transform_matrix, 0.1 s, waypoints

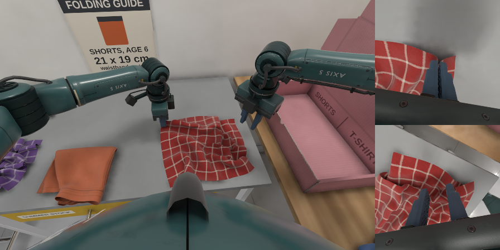R 470 -188 894, 0 -1 -100, -72 -69 0, 27. L 531 87 823, 0 0 -100, 99 11 0, 2. Base. Head 0 50. Camera 106 0 1313, 64 0 -76, 0 -100 0
right matrix: 0.692 -0.722 0.001 0.470 -0.722 -0.692 -0.007 -0.188 0.006 0.005 -1.000 0.894; gripper: 0.027
left matrix: -0.107 0.994 0.005 0.531 0.994 0.107 -0.003 0.087 -0.003 0.005 -1.000 0.823; gripper: 0.002
base: 0.000 0.000 0.000
head: 0.000 0.871

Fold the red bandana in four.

right matrix: 0.633 -0.774 0.005 0.481 -0.774 -0.633 -0.007 -0.185 0.008 0.001 -1.000 0.895
left matrix: -0.096 0.995 0.003 0.528 0.995 0.096 -0.006 0.090 -0.007 0.002 -1.000 0.822; gripper: 0.003
head: 0.004 0.871
